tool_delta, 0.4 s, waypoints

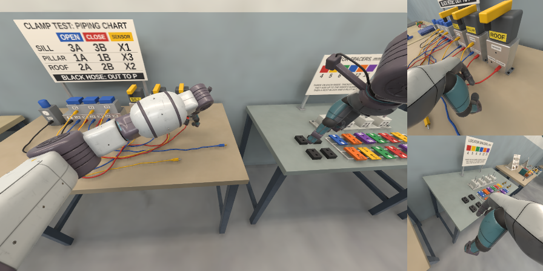R 363 274 340, -18 98 13, 83 8 56, 60, tips 22 3 153, 21 113 154, 9 54 92. L -75 456 631, 17 95 25, 93 -8 -36, 13, tips 24 -35 133, 26 -82 135, 8 -54 92. Base. Head -4 40. Camera 532, 0 64 77, 100 0 0

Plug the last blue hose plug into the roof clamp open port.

R500500500500500500501t500500500i500500500m500500500 L471553496487501551501t500500500i500500500m500500500 B500500500
